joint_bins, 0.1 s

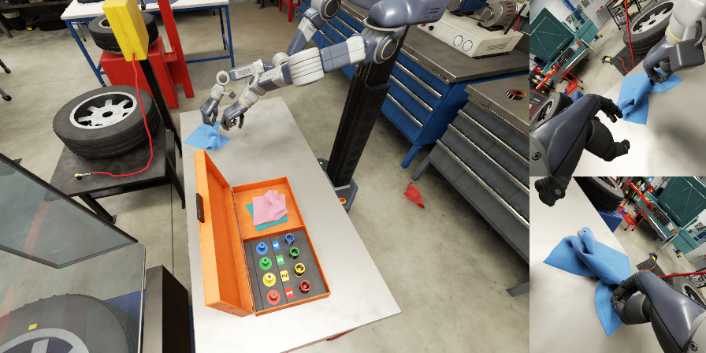R joints -6 45 12 36 16 -48 -42, 674 -126 14, 2 1 -100, 88 48 2, 0, tips 16 49 121, 23 56 124, 5 52 123, -10 40 61, -21 39 55. L joints 14 87 -124 79 45 -46 92, 580 40 105, 4 -1 -100, -100 9 -4, 41, tips 15 -19 124, 24 -75 125, 7 -75 125, -10 -40 66, -21 -39 60. Torso joints 679. Base. Camera 660 937 817, -15 -62 -77, -97 25 -1

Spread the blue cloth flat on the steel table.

128 128 128 130 126 127 131 8 129 130 127 128 130 127 128 129 127 128 128 128 128 129 128 128 128 128 128 128 128 128 108 128 128 128 128 128 128 128 128 128 128 128 128 128 128 128 128 128 128 128
